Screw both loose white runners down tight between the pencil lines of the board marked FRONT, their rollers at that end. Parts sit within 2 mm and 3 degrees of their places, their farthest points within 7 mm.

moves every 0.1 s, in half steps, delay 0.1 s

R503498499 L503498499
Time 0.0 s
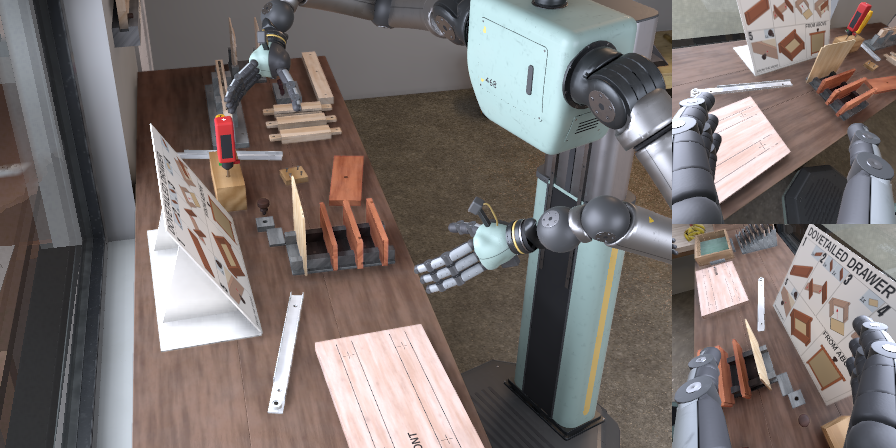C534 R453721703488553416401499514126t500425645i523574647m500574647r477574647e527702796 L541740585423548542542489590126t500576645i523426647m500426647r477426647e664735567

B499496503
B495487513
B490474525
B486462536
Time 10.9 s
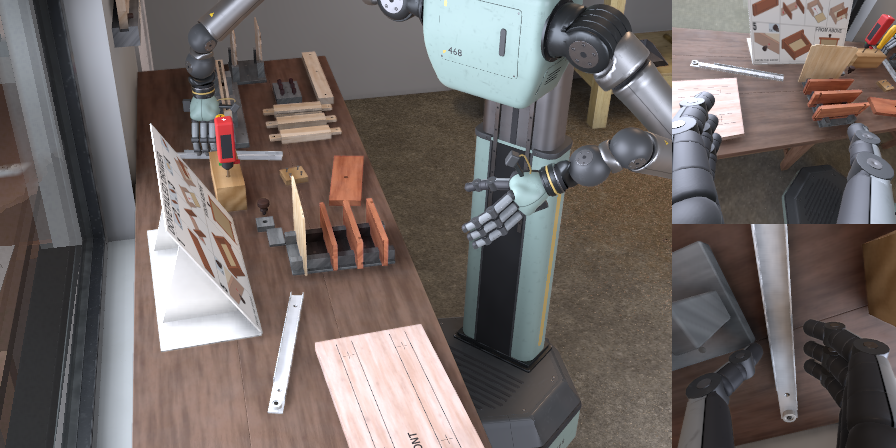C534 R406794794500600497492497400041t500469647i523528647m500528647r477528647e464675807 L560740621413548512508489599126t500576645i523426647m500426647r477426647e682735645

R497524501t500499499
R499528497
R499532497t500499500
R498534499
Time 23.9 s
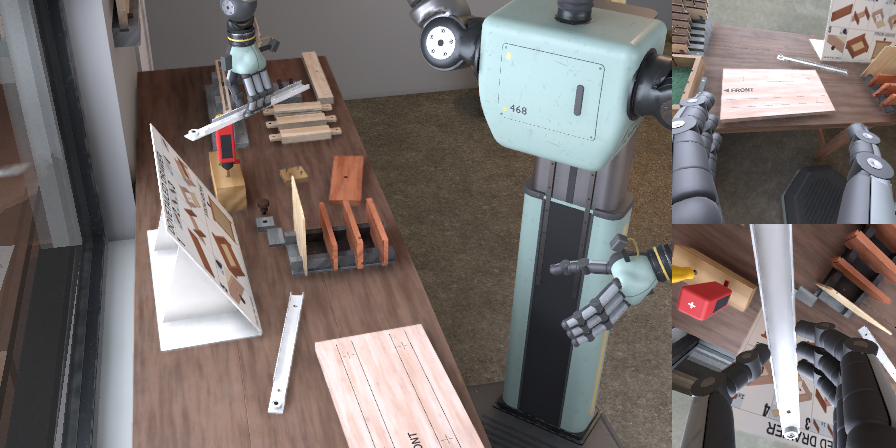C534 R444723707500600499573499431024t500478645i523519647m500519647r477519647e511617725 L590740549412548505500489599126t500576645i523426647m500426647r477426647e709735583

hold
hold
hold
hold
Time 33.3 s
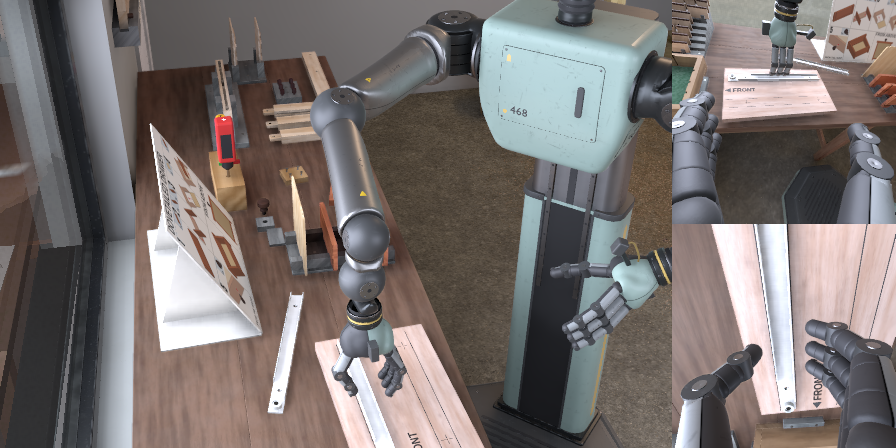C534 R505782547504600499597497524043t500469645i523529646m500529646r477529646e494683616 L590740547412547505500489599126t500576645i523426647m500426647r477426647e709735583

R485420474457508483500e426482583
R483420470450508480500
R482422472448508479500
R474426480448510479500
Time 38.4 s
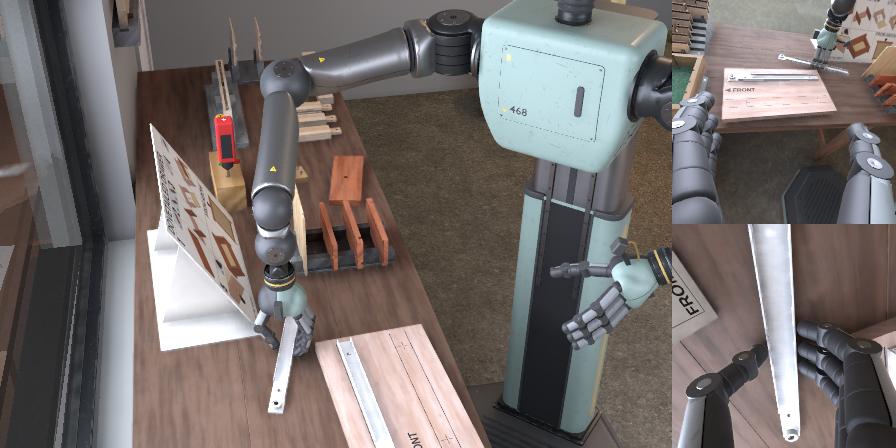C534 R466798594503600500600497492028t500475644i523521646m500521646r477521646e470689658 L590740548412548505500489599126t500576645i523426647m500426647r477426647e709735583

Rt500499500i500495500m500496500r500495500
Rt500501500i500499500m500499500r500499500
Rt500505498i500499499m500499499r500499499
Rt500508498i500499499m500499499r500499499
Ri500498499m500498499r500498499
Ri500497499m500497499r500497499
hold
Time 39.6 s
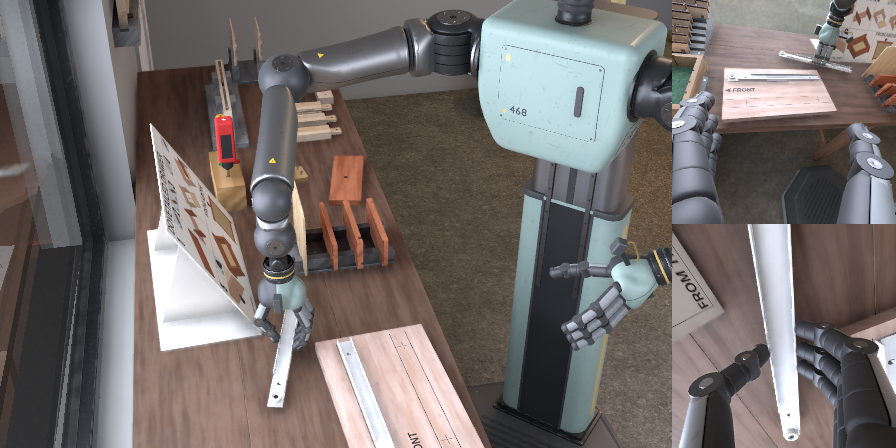C534 R466793594503600500600497492025t500477644i523519646m500519646r477519646e469687659 L590740548412548505500489599126t500576645i523426647m500426647r477426647e709735583

R528426486482500496500
R549428478468498492500e488474567
R566430470457498489500
R575434465451498487500
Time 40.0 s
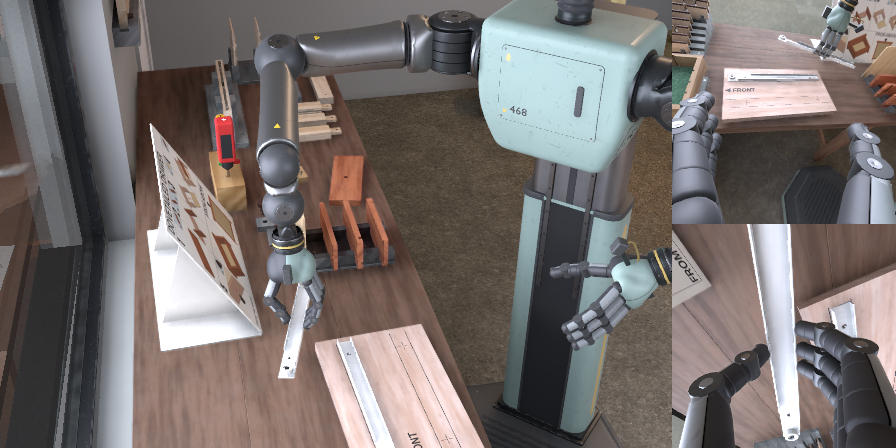C534 R472779591506599486600493493025t500477644i523519646m500519646r477519646e467680669 L590740548412548505500489599126t500576645i523426647m500426647r477426647e709735583

R581438462449498486500
R581438460449498486500
R584440459451498487500
R584446459455496489500
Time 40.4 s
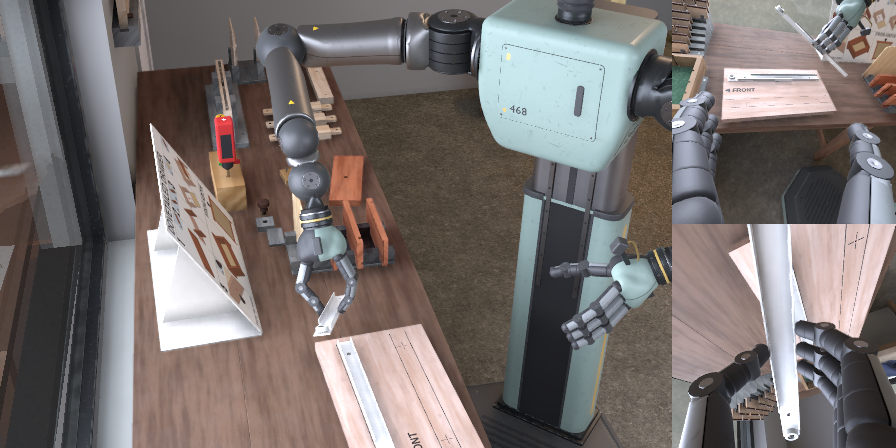C534 R491764580516584449598481500025t500477644i523519646m500519646r477519646e467682687 L590740548412548505500489599126t500576645i523426647m500426647r477426647e709735583

R588454456463492490500
R592462451469490491500e499512478
R595472448480488491500
R593482448492486494500
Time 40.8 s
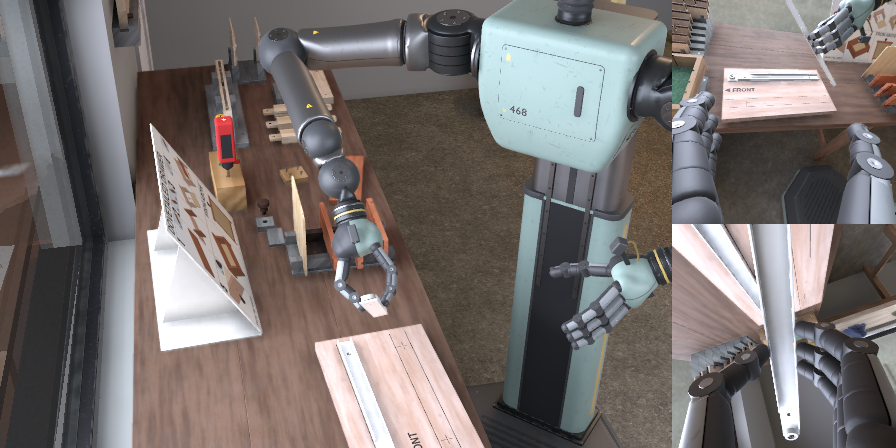C534 R508756571524569432597476510025t500477644i523519646m500519646r477519646e467685689 L590740548412548505500489599126t500576645i523426647m500426647r477426647e709735582

R597490445501482498500
R595498444509482500500
R594508446520480504500e520486362
R586520451530478511500e536470345
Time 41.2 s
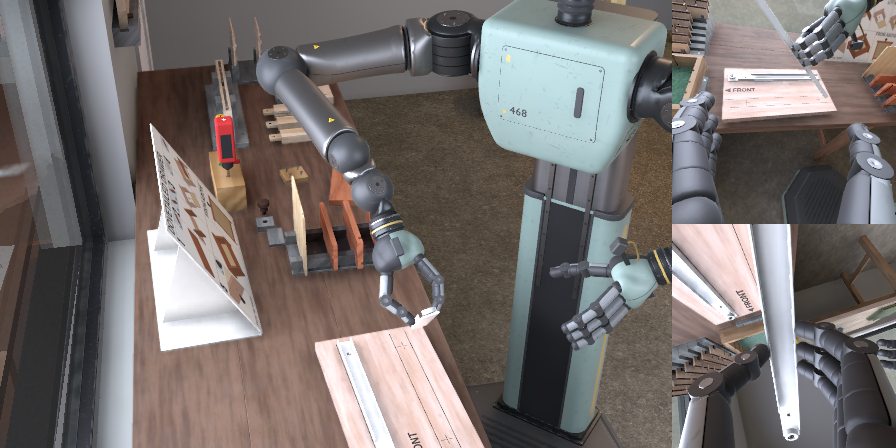C534 R531754557534569437594474522025t500477644i523519646m500519646r477519646e467687669 L590740548412548505500489599126t500576645i523426647m500426647r477426647e709735582

R555530465539482520500
R520540485545488527500
R489544504548494530500
R471548516547496532500
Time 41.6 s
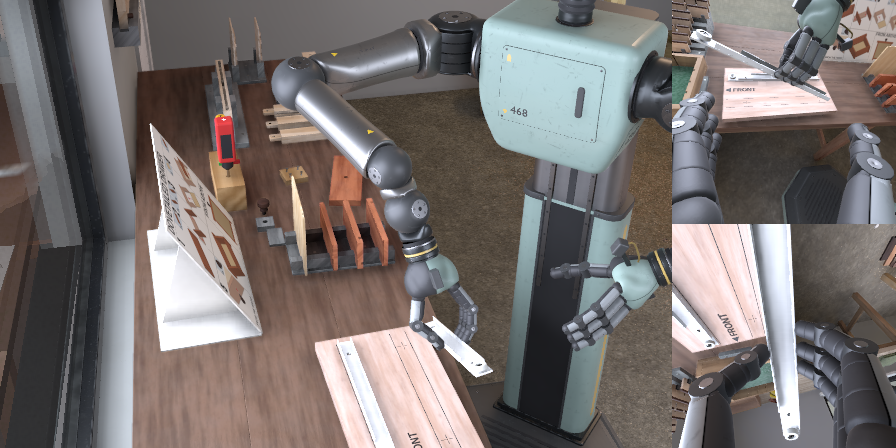C534 R540762551528589465595481527025t500477644i523519646m500519646r477519646e477680639 L590741547412548505500489599126t500576645i523426647m500426647r477426647e709735583

R462552520546498534500
R465556519543498532500
R476562515530498522500
R487564510515500511500
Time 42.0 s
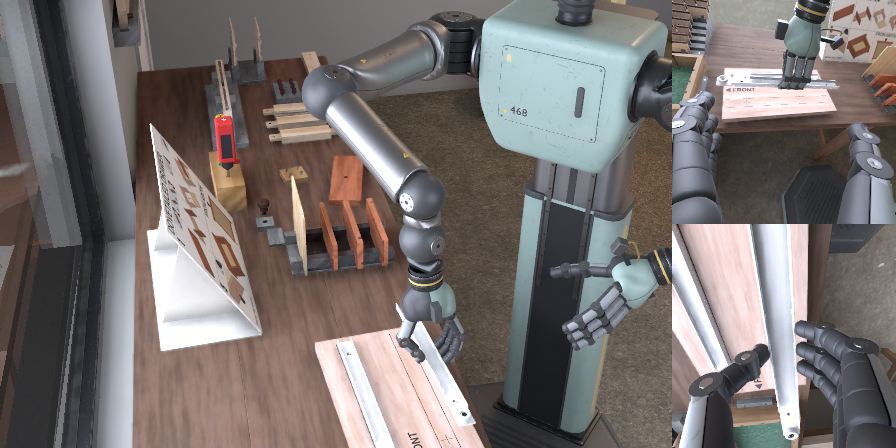C534 R533774555506600496597495524025t500477644i523519646m500519646r477519646e492676619 L590741548412548505500489599126t500576645i523426647m500426647r477426647e709735583

R492560508506500505500
R496544505
R501524503
hold
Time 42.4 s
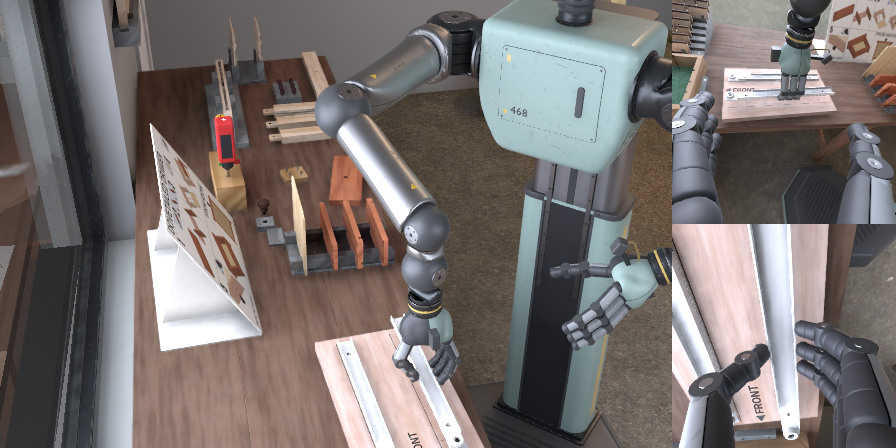C534 R531786556503600501597497524025t500477644i523519646m500519646r477519646e497682614 L590740548412548505500489599126t500576645i523426647m500426647r477426647e709735583

hold
hold
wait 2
R497498503
R496498505
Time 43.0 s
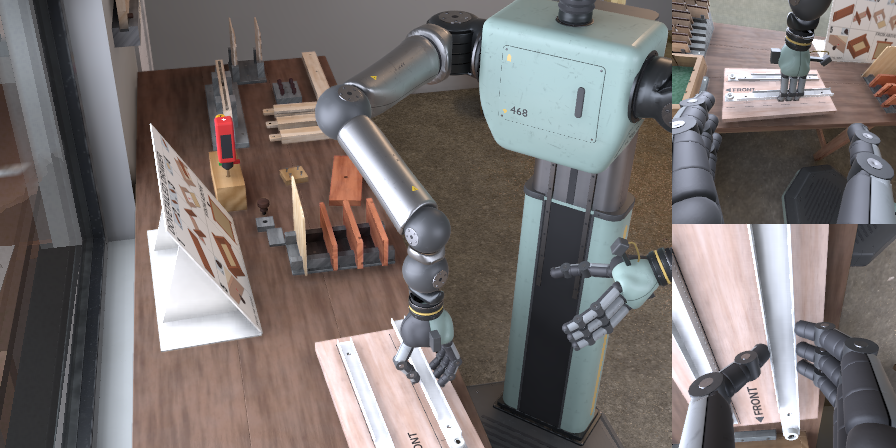C534 R531786556503600501597497524025t500477644i523519646m500519646r477519646e497683614 L590740548412548505500489599126t500576645i523426647m500426647r477426647e709735583

hold
hold
hold
R501508503
R504518502
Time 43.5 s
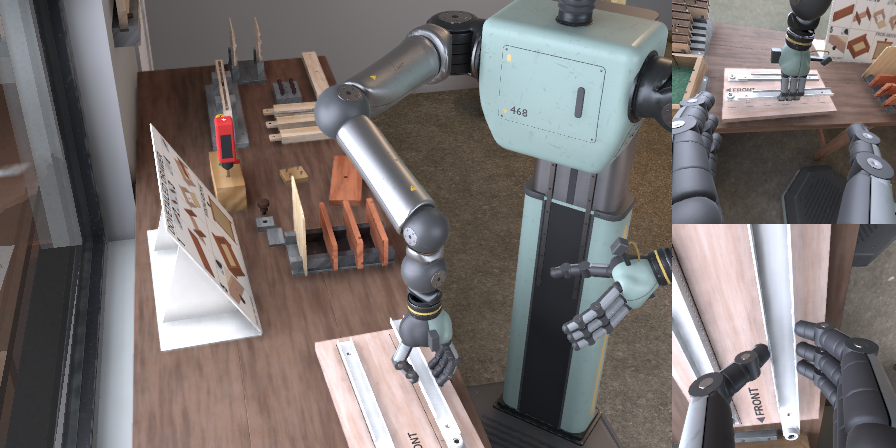C534 R531786556503600501597497524025t500477644i523519646m500519646r477519646e497683614 L590740548412548505500489599126t500576645i523426647m500426647r477426647e709735583

R502522501e510510493
R502520501e509506495
R501514503
R501512503
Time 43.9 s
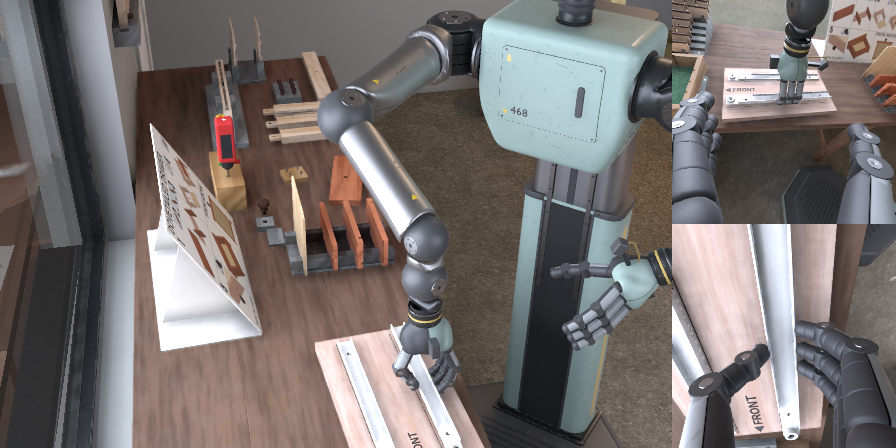C534 R531791556503600501597497524025t500477644i523519646m500519646r477519646e498685613 L590741547412548505500489599126t500576645i523426647m500426647r477426647e709735583

R499512502
R499510502
R500504504
R500500504
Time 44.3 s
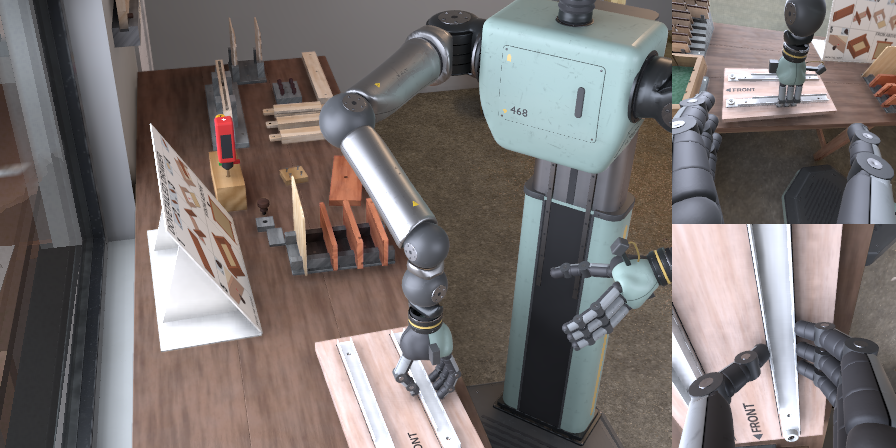C534 R531793556503600501597497524025t500477644i523519646m500519646r477519646e499686613 L590740548412548505500489599126t500576645i523426647m500426647r477426647e709735583

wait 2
R498498504
R498494504
R498496504
R500498504
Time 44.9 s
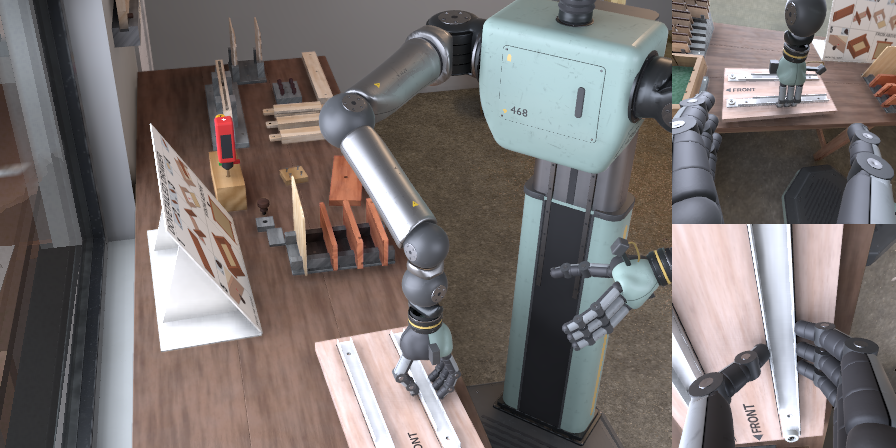C534 R531793556503600501597497524025t500477644i523519646m500519646r477519646e499686613 L590741548412548505500489599126t500576645i523426647m500426647r477426647e709735583

R500500504500502500500
R499500502
R499500502
hold
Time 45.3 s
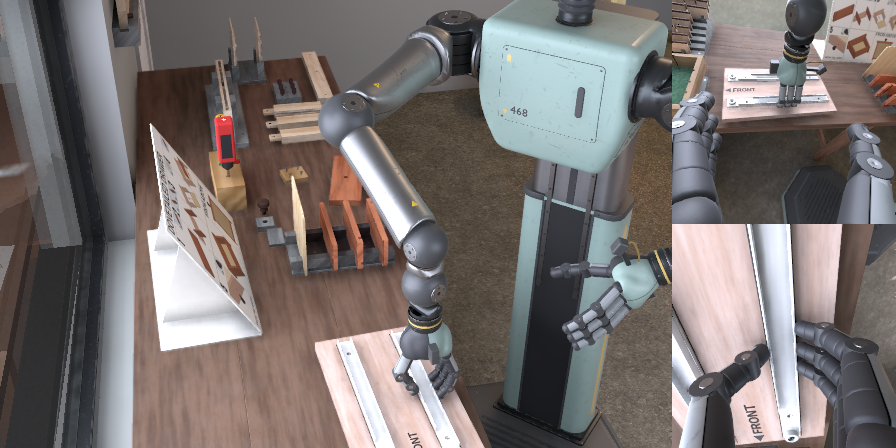C534 R531793556503600501597497523025t500477644i523519646m500519646r477519646e499686613 L590740548412548505500489599126t500576645i523426647m500426647r477426647e709735583

hold
R501498503500498500500
R501494503
R499496502
R498498504
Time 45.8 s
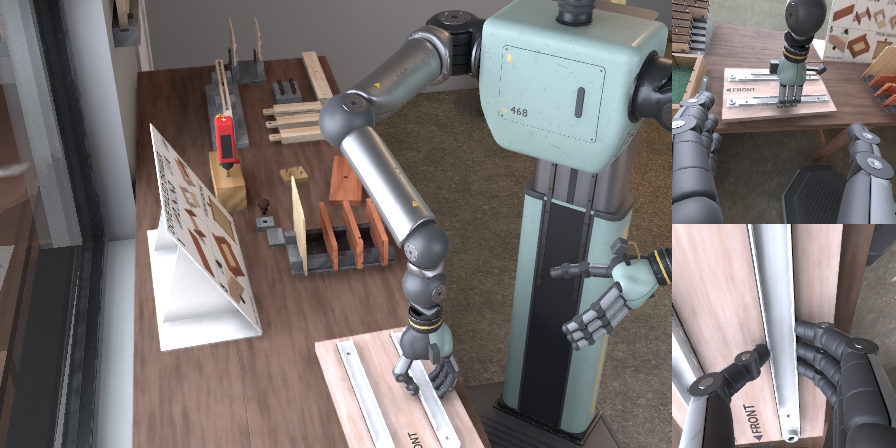C534 R531793556503600501597497524025t500477644i523519646m500519646r477519646e499686613 L590741548412548505500489599126t500576645i523426647m500426647r477426647e709735583

R498502504
hold
hold
R501500503
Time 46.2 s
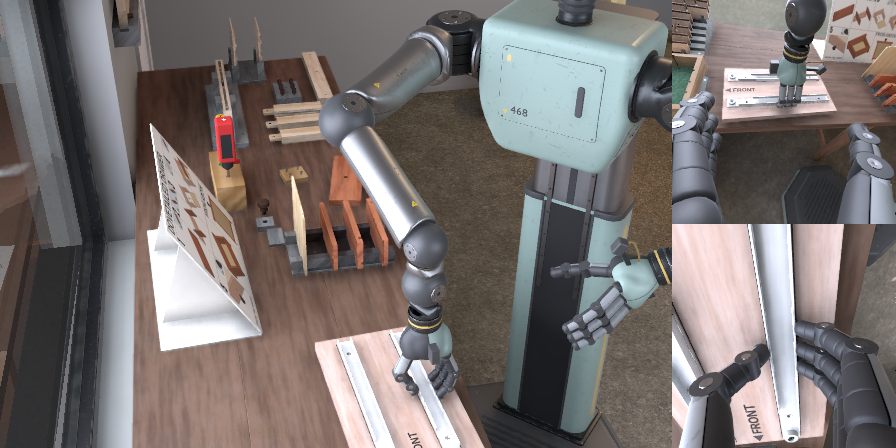C534 R531793556503600501597497524024t500477644i523519646m500519646r477519646e499686613 L590740548412548505500489599126t500576645i523426647m500426647r477426647e709735583

hold
Rt500503500i500498500m500498500r500498500
R501498503t500501500i500500501m500500501r500499500
R499496502t500499500i500501500m500501500r500501500
hold
Rt500499499i500501499m500501499r500501499
Rt500499500i500502500m500502500r500502500
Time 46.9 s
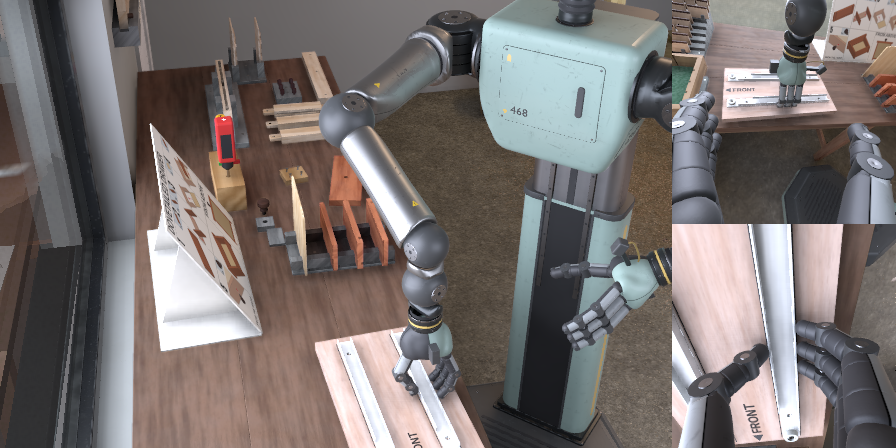C534 R531793556503600501597497524028t500475644i523521646m500521646r477521646e499686613 L590740547412548505500489599126t500576645i523426647m500426647r477426647e709735583

Rt500495500i500505500m500505500r500505500
Rt500493500i500508500m500508500r500508500
Ri500507500m500507500r500507500
R500496504t500497500
R500490504
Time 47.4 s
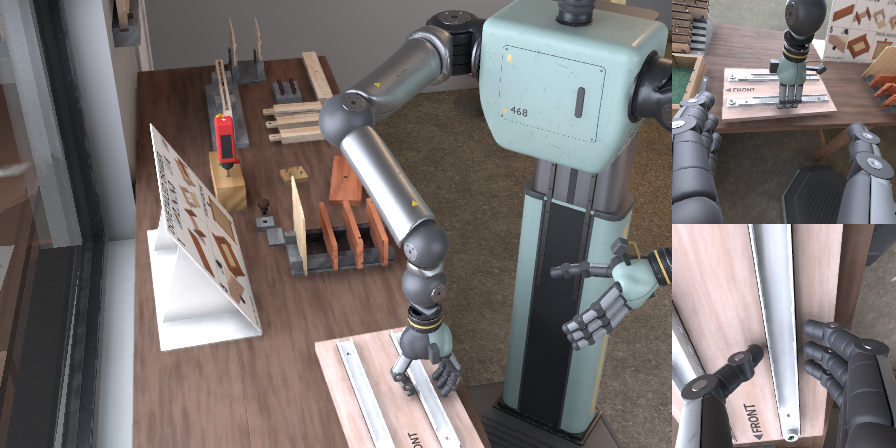C534 R531793556503600501597497524041t500470645i523528647m500528646r477528646e499686613 L590740548412548505500489599126t500576645i523426647m500426647r477426647e709735583

R499482502i500501500
R499482502
hold
hold
